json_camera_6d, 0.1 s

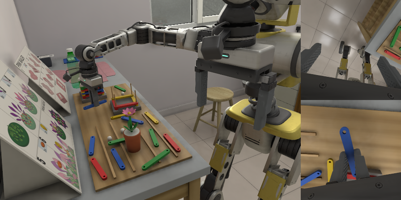R -230 11 916, 7 90 43, -63 -30 72, 14. L 143 18 406, 7 90 43, -62 -30 72, 110. Base. Camera 1355, -7 -90 -43
{"right": {"position": [-0.230, 0.011, 0.916], "rotation": [-0.773, 0.321, -0.548, -0.631, -0.298, 0.716], "gripper": 0.014}, "left": {"position": [0.143, 0.018, 0.406], "rotation": [-0.779, 0.322, -0.537, -0.622, -0.300, 0.723], "gripper": 0.110}, "base": [0.000, 0.000, 0.000]}

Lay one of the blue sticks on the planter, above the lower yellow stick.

{"right": {"position": [-0.207, -0.027, 0.915], "rotation": [-0.552, 0.400, -0.732, -0.830, -0.184, 0.526], "gripper": 0.011}, "left": {"position": [0.142, 0.018, 0.406], "rotation": [-0.779, 0.322, -0.537, -0.622, -0.300, 0.723], "gripper": 0.110}, "base": [0.000, 0.000, 0.000]}
